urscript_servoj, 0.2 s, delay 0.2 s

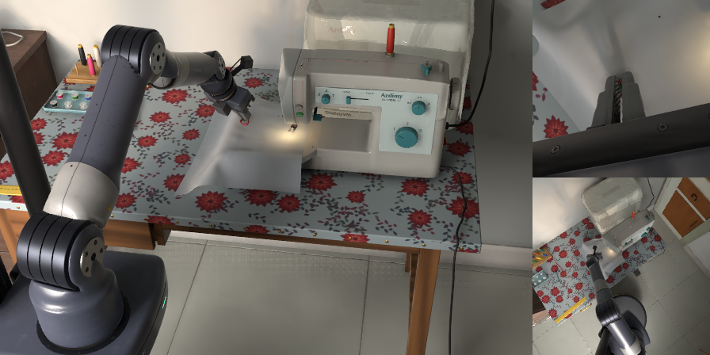R joints -81 64 54 -16 32 -152, 203 695 94, 22 47 -86, 90 -43 0, 6. Torso joints 482. Camera 571 -722 1077, -17 76 -63, 98 18 -5
servoj([-1.4130, 1.1200, 0.9456, -0.2768, 0.5650, -2.6579])
rq_move(241)
set_torso([0.482])

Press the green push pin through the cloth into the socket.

servoj([-1.4124, 1.1435, 0.9395, -0.2819, 0.5508, -2.6515])
rq_move(254)
